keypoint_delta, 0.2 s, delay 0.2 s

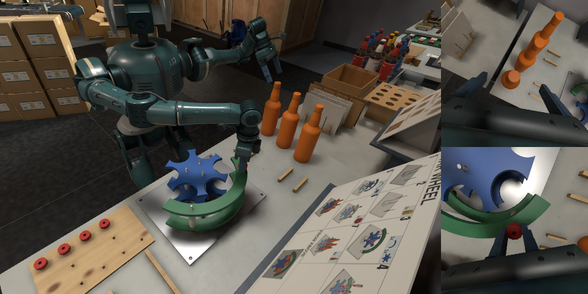R 97 562 559, 0 100 0, 27 0 96, 29. L 252 421 983, 45 85 -27, -51 0 -86, 110. Base. Camera 724, 2 65 76, 100 -3 0

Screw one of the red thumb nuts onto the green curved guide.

R500510500508501528492501473
